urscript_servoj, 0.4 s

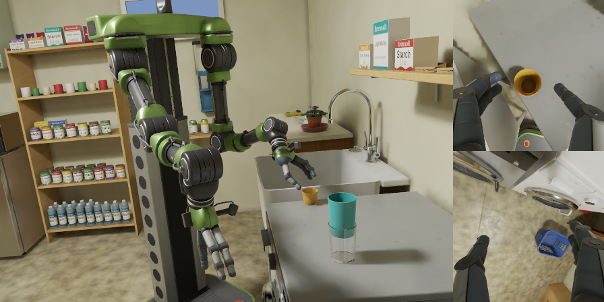R joints 20 51 42 0 -112 0, 712 -451 94, 32 -12 -94, 88 -32 34, 126, tips 0 -75 146, 12 74 147, -12 74 147. L joints -5 -9 120 29 -71 86, 541 158 90, 62 16 -77, 12 -99 -11, 85, tips 0 51 145, 12 -51 147, -12 -51 147. Torso joints 665. Camera 1290 -926 536, -71 67 -23, 70 71 -9
servoj([0.3496, 0.8920, 0.7260, -0.0008, -1.9628, -0.0039]) # right
rq_move(0) # right
set_thumb([0.000, -0.075, 0.146]) # right
set_index([0.012, 0.074, 0.147]) # right
set_middle([-0.012, 0.074, 0.147]) # right
servoj([-0.0880, -0.1550, 2.0959, 0.5121, -1.2463, 1.4945]) # left
rq_move(82) # left
set_thumb([0.000, 0.051, 0.145]) # left
set_index([0.012, -0.051, 0.147]) # left
set_middle([-0.012, -0.051, 0.147]) # left
set_torso([0.665])

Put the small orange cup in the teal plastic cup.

servoj([0.3497, 0.8909, 0.7288, -0.0008, -1.9642, -0.0041]) # right
servoj([-0.0704, -0.1249, 1.9606, 0.5402, -1.1654, 1.4218]) # left
rq_move(101) # left
set_thumb([0.000, 0.046, 0.145]) # left
set_index([0.012, -0.047, 0.147]) # left
set_middle([-0.012, -0.047, 0.147]) # left
